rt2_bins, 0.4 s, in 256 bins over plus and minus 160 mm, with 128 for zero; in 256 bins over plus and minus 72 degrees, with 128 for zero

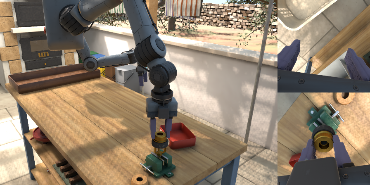R 251 -759 938, 0 0 -100, -98 22 0, 39. L 526 210 779, 7 -6 -100, -58 -82 1, 94. Camera -48 -1444 1370, 29 89 -36, 95 -31 1

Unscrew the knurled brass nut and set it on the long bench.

0 128 129 128 128 128 174 112 128 128 128 128 128 128 0
